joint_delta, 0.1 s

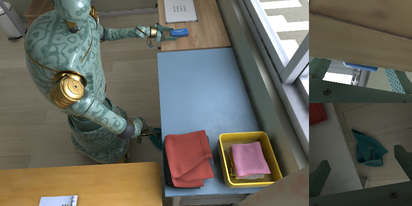R joints 53 12 -121 59 39 -47 25, 367 -133 371, 20 -3 -98, -98 5 -21, 105. L joints 6 35 -2 124 7 -51 56, 568 365 818, 95 14 -28, -15 99 -1, 79. Torso joints 193. Base. Camera 466 -726 1695, -3 55 -83, 100 -4 -6

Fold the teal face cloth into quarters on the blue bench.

L506499497495501501499500 B500500500
